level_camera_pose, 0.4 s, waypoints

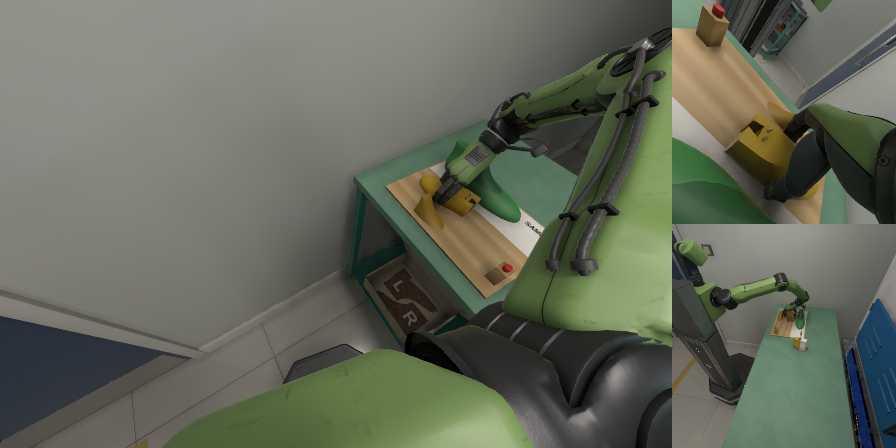R 306 495 439, -11 98 14, -79 0 -62, 69, tips 15 5 125, 23 88 125, 6 90 125, -10 40 58. Base. Camera 524, 0 83 56, 100 0 0
R577624360489598514421500438069t500500500i500500500m500500500r500500500 B500500500

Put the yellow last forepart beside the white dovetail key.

R577614360489598513421500438055t503540493i499478498m500479497r500501498
